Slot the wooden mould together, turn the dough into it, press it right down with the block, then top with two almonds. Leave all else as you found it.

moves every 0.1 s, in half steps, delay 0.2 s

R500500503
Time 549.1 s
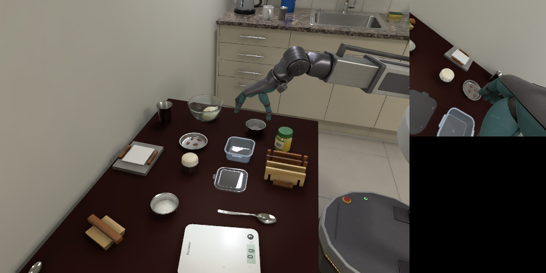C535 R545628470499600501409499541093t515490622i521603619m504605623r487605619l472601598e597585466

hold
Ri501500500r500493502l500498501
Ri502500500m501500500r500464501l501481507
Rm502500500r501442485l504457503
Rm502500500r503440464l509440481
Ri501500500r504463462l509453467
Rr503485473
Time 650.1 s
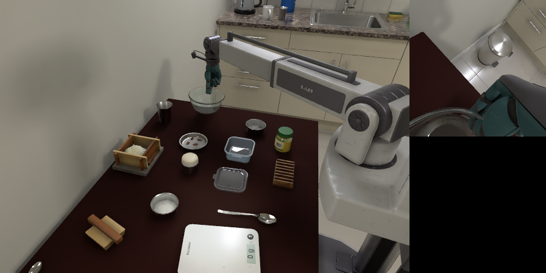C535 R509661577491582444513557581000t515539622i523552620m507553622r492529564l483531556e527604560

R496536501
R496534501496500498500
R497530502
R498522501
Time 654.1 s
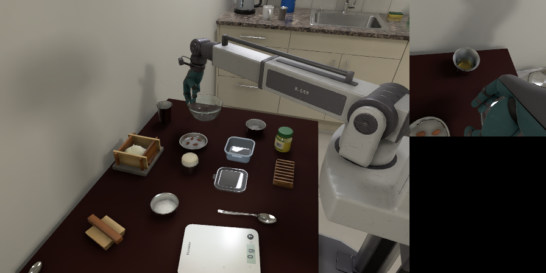C535 R489651532510586449453549574032t514524621i524571623m506571623r491531578l482532570e518595523

R459502408503464513500
R459502408503464513500
R459502408504464512500
R461502407504464512500
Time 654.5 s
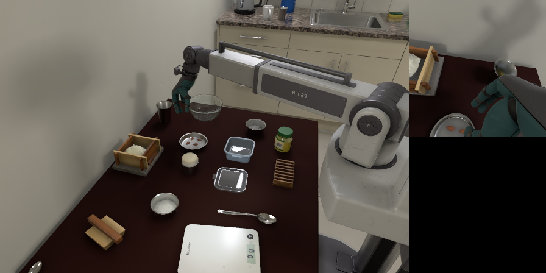C535 R480651513516588456431542559032t514524621i524571623m506571623r491531578l482532570e514596507

R461502407503462513500
R462502408503464513500
R461502407501464512500
R461502407503464510500
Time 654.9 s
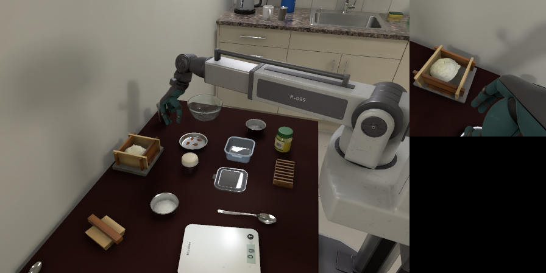C535 R473652496520591463416535542032t514524621i524571623m506571623r491531578l482532570e509597491

R459502408504462512500
R462502408503462513500
R462502408503464513500
R461502407503464513500
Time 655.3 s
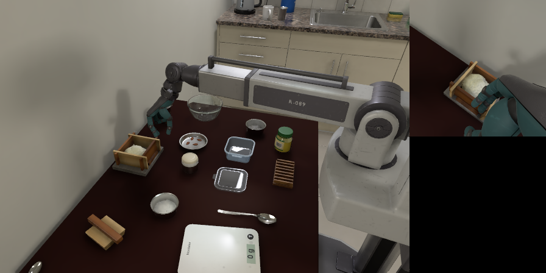C535 R465652476521594472405527518032t514524621i524571623m506571623r491531578l482532570e503598477

R461502407501464512500
R463502410501464512500
R460502409504464512500
R462500408504462512500
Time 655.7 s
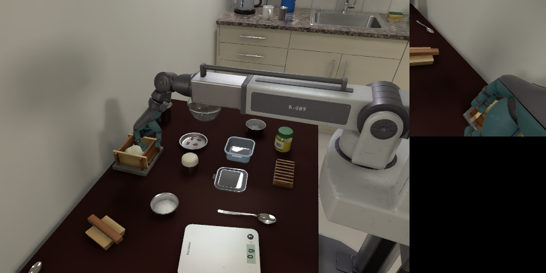C535 R455653454519596480402518489032t514524621i524571623m506571623r491531578l482532570e497600463

R463502410503462513500
R462502408501464512500
R463502410501464512500
R462502408503462513500
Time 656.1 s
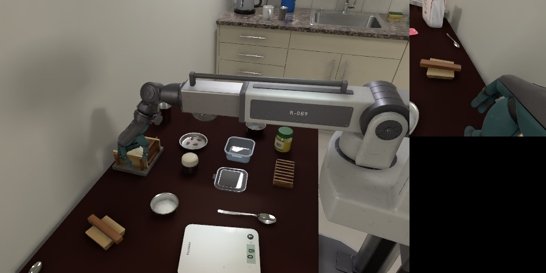C535 R447653435515598489408510463032t514524621i524571623m506571623r491531578l482532570e489601449

R463502410503464513500
R463504410504464512500
R461508411504464512500
R461514411501464512500
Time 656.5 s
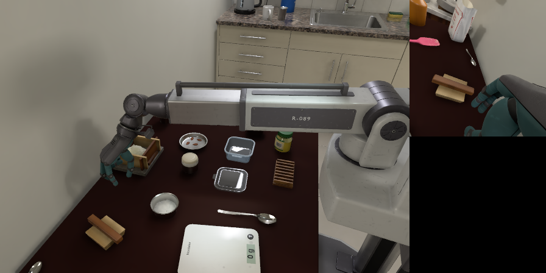C535 R439654415509599495420504440032t514524621i524571623m506571623r491531578l482532570e480602436

R465518416501466512500
R475526436502474509500
R484528459501482504500
R493520481500492503500
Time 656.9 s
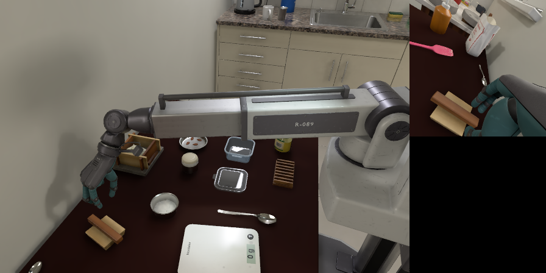C535 R432656398503600499436501423032t514524621i524571623m506571623r491531578l482532570e470605422

R498508497
R500500503498500501500
hold
hold
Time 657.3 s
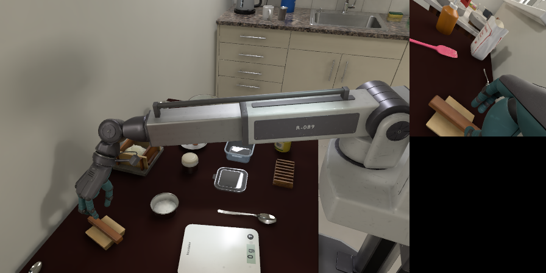C535 R429661392500600500442500418032t514524621i524571623m506571623r491531578l482532570e467609417

hold
hold
R501500504
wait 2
R500500503
hold
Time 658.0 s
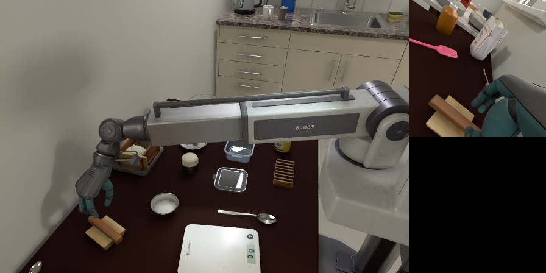C535 R429661393500600500442500418032t514524621i524571623m506571623r491531578l482532570e467609418

hold
R501516494
R502532486500502500500
R502542483
R502544483500502500500
R500544487500502500500
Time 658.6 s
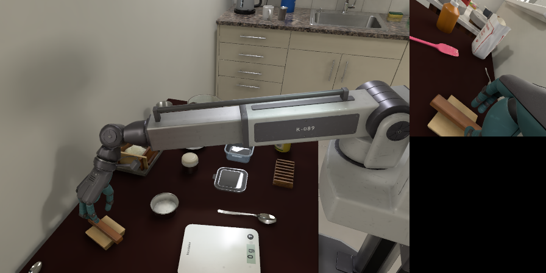C535 R429665391500600500442500419032t514524621i524571623m506571623r491531578l482532570e468612416

R499540493
R500536500
R501528502
R501516502
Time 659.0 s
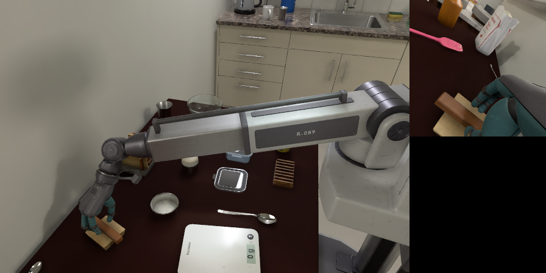C535 R429674388500600500441500419032t514524621i524571623m506571623r491531578l482532570e468620414

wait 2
Ri500499500m500499500
Rt501504500i500496500m500495500
hold
Ri500496500m500495500
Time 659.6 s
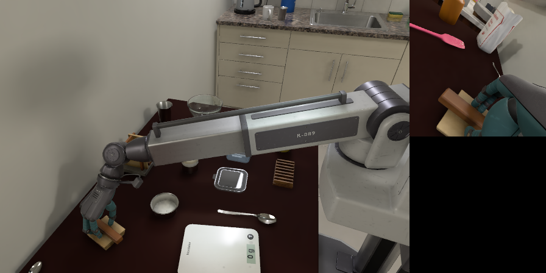C535 R430677388500600500441500419032t514524621i524571623m506571623r491531578l482532570e468623414

Rt500503500i500496500m500495500
Rt500503500i500496500m500495500
Ri500495499m500495500
Rt500499500i500495499m500501500
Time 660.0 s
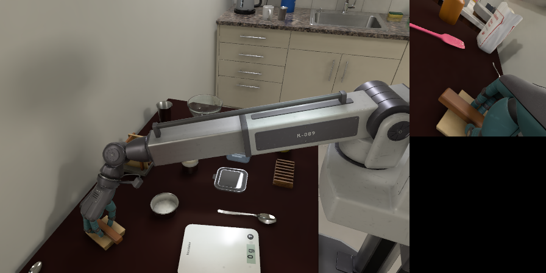C535 R430677388500600500441500419023t515528621i524566623m506565623r491531578l482532570e468623414

Ri500498500m500501500
Rt500505499i499500500m500498499r500500499l501500500
Rt501510498i499498500m500494499r500499496l501500497
Rt501513497i499496499m500493498l502499496
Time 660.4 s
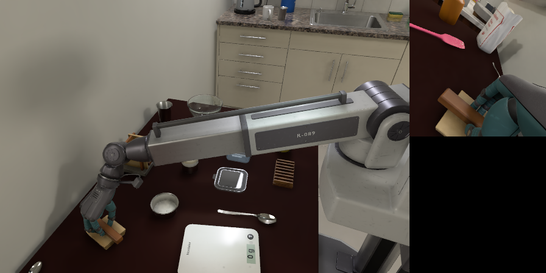C535 R430677388500600500441500419021t515527622i524562623m506563623r491531578l482532570e468623414

R500498503i499495499r500499496l502499496
R499480506500502500500t501513496i499494498m499492497r500499496l502500496
R501460514500506500500r500499496l501499496
R503450536500514500500r500499496l501499496
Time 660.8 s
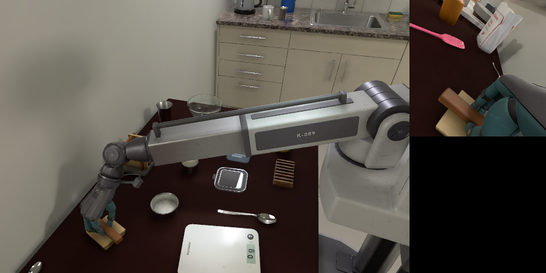C535 R430677388500600500441500419018t515529622i523563623m507562623r491530575l483531566e468623414

R504450560500524500500i499494499r500499496l501499496
R506456576500530500500r500499496l501500497
R506460586500534500500r500499496l500500498
R507462591500538500500r500499496l500500498
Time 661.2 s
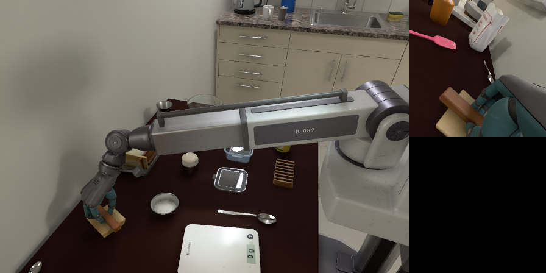C535 R430668395500600500433500426018t515529622i523563623m506561623r491529571l484530561e471615418

R508466592500538500500r500500496l500501498
R508468595502538499500
R507468594502538499500
R507468594500538500500t500512496r500500497
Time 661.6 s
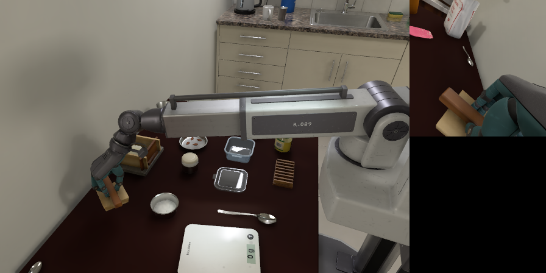C535 R432660414500600500416499446018t515529622i523562623m506561623r492528567l483530557e478609430

R508470592500538500500
R508470592502538499500
R507470594502538499500
R507470594502538499500
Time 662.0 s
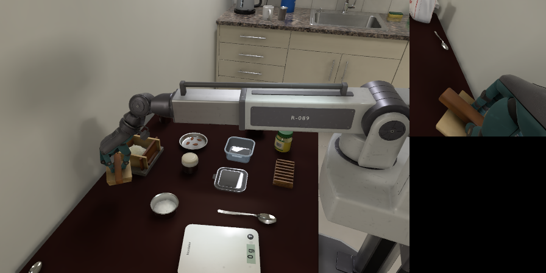C535 R433654433500600499404500471018t515529622i523562623m506561623r492528565l483531556e484603441

R507470594503538500500
R507474594503538500500
R508482592500536500500
R507496591500536500500
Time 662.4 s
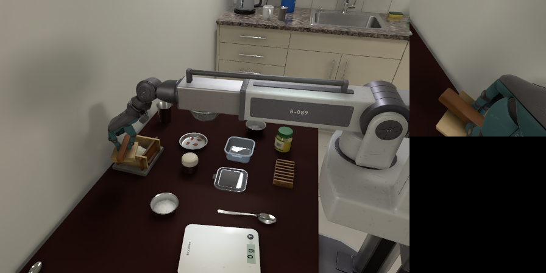C535 R435648453500600500400500499018t515529622i523562623m506561623r492528565l483531556e487598451

R506512584502534499500
R503530556502524499500
R502538529502512499500
R500530510
